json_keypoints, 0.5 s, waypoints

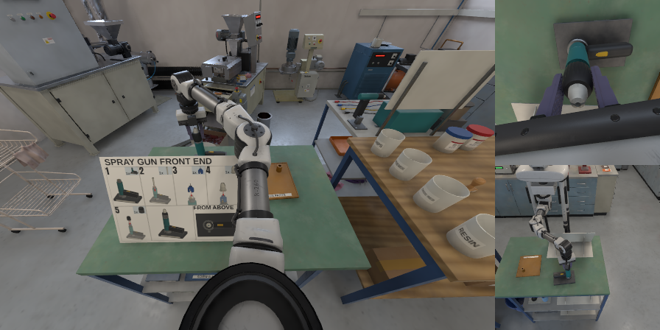R 853 254 167, -1 0 -100, 33 -94 0, 37. Base. Camera 252 3 593, 71 3 -71, 4 -100 0
{"arm": {"points": [854.0, 253.6, 287.0, 843.7, 280.7, 167.0, 862.5, 226.6, 166.9]}, "base": [0.0, 0.0, 0.000]}

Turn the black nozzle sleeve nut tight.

{"arm": {"points": [853.1, 252.9, 286.7, 868.1, 269.5, 166.5, 834.3, 236.5, 167.0]}, "base": [-0.1, 0.0, 0.000]}
